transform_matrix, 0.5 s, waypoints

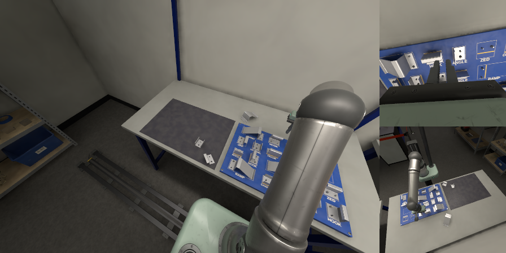R 627 -99 111, 0 0 -100, -9 -100 0, 13. Base. Camera -1 186 660, 56 30 -77, 47 -88 0
matrix: 0.996 -0.090 0.004 0.627 -0.090 -0.996 -0.001 -0.099 0.004 0.001 -1.000 0.111; gripper: 0.013
base: 0.000 0.000 0.000

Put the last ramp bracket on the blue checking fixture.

matrix: 0.909 -0.417 -0.001 0.693 -0.417 -0.909 0.003 0.030 -0.002 -0.002 -1.000 0.103; gripper: 0.080
